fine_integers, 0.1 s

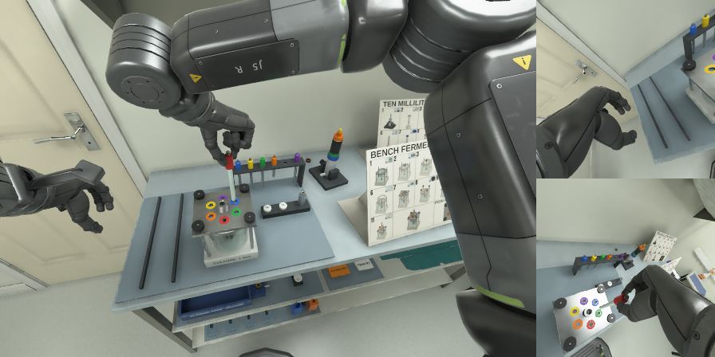R 443 -15 1142, 0 0 -100, 64 -77 0, 4, tips 15 33 124, 16 60 125, 7 45 63, -10 43 56, -22 41 51. L 415 254 1056, 0 0 -100, -100 -8 -1, 40, tips 15 -19 124, 24 -74 126, 6 -74 125, -10 -40 66, -21 -39 59. Base. Head -13 41. Camera 88 -16 1405, 71 -16 -68, -22 -98 1
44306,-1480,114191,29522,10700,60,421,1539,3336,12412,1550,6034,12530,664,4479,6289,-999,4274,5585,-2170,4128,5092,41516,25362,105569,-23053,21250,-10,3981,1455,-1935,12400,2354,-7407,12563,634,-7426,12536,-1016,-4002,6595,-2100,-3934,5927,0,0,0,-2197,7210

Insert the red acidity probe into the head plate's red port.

41631,1083,112939,29560,10720,-23,0,1675,4759,11936,1788,4673,12045,656,4431,6312,-1012,4301,5568,-2130,4128,5089,41532,25374,105550,-23054,21247,-14,3969,1466,-1913,12401,2351,-7412,12561,632,-7431,12532,-1026,-4043,6553,-2075,-3943,5918,-1,-3,-2,-2174,7206
